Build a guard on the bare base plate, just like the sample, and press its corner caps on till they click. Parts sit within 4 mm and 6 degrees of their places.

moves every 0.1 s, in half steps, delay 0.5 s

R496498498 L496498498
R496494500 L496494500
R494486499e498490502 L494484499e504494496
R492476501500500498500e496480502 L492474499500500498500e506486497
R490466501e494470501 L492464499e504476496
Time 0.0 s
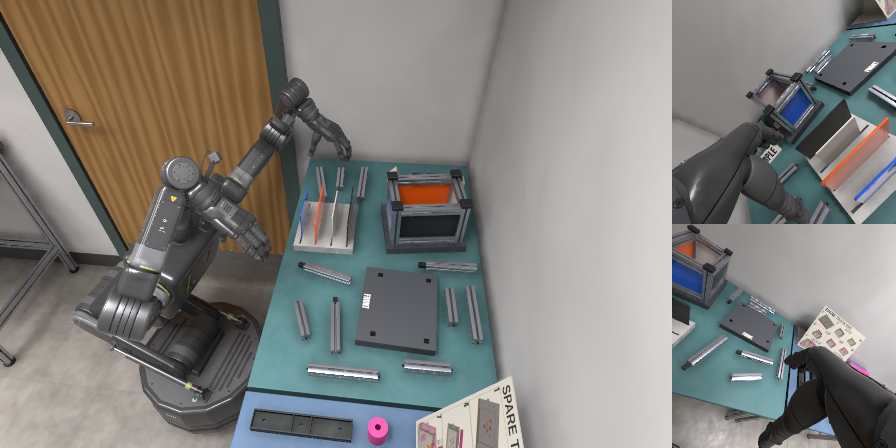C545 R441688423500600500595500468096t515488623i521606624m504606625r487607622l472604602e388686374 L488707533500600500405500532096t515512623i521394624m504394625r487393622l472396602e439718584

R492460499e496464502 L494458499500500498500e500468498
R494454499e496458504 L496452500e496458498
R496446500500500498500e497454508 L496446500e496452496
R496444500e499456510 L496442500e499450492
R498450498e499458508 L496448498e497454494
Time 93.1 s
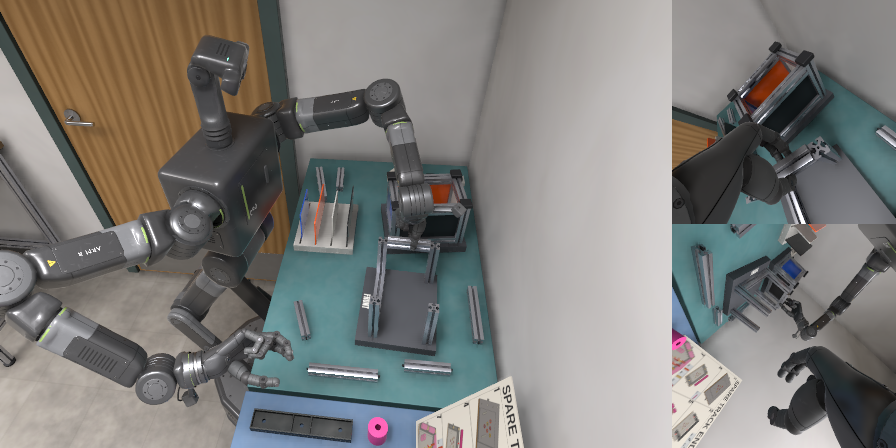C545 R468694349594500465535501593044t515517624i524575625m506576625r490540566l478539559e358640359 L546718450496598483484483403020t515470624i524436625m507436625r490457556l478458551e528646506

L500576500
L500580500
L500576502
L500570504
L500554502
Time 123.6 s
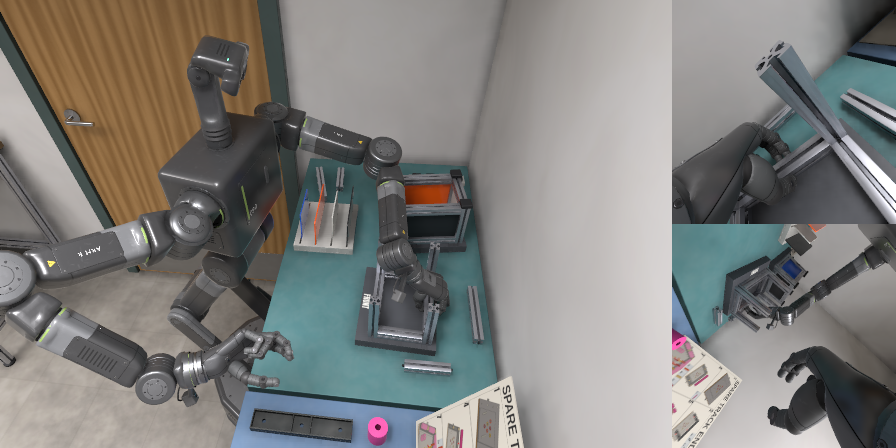C545 R468694349594500465535501593044t515517624i524575625m506576625r490540566l478539559e358641359 L556752419501600505402500518019t515472624i524438625m506438625r490457556l478458550e527685499

L502464502t500501500i500498500m500498500
L502434502t500502500i500497500m500497500
L502402502t500508500i500492500m500491500r500501504l500501503e510448505
L500384502i500490500m500489500e510434503
L500366502500502500500r500502507l501502506e509426509
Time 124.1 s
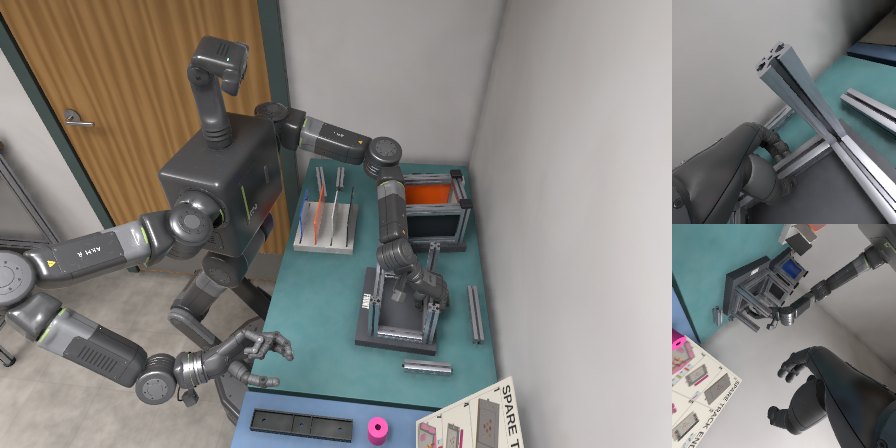C545 R468694349594500465535501594044t515517624i524575625m506576625r490540566l478539559e358641359 L556752419501600505402500518023t515474625i524436625m506436626r490457556l478458550e527685499

L495370508500508500500l501501503e507432513
L483394531500530500500r500500503l500500502e511448557
Re504494498 L469424557500554500500r500500502l500500502e511462599
L459458577500568500500r500500502e509484629
L457470581498572502500e497492628
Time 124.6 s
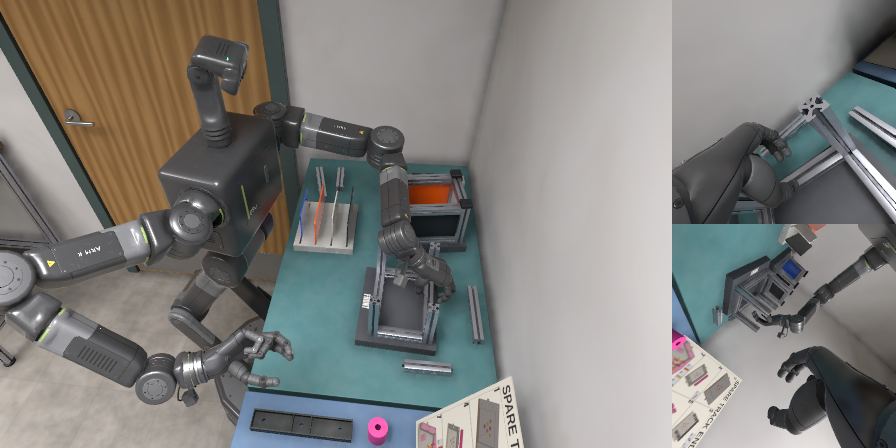C545 R468694349594500465535501594044t515517624i524575625m506576625r490540566l478539559e358641359 L556727419501600505402500518041t515482625i524426625m506425626r490459560l478460554e529672502

L455488578500572502500r500500502l500500502
L457488575498572502500r500501501
L458500571500572502500
L462494571498572502500
L462496571498572504500l501501500
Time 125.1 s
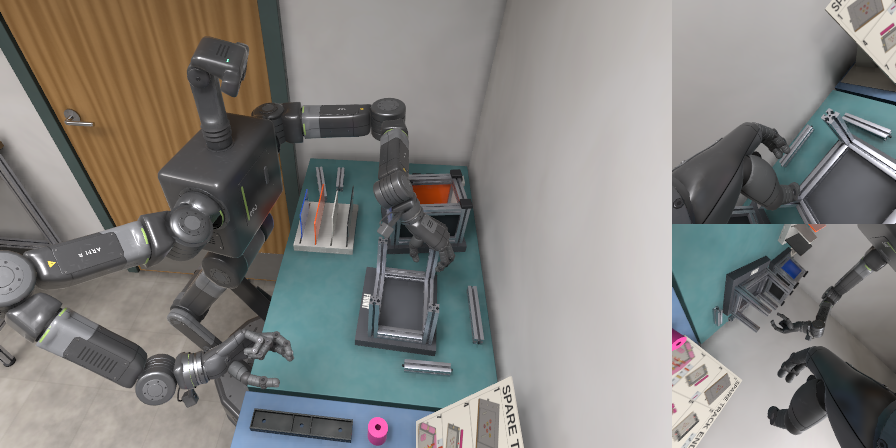C545 R468694349594500465535501594044t515517624i524575625m506576625r490540566l478539559e359640359 L549710430504600503415502553043t515482625i524424625m506424626r490459565l478460558e531664525

L464500571500572504500
L462502569500572502500
L464502567500572502500
L464504567500572504500
L464506567500572504500
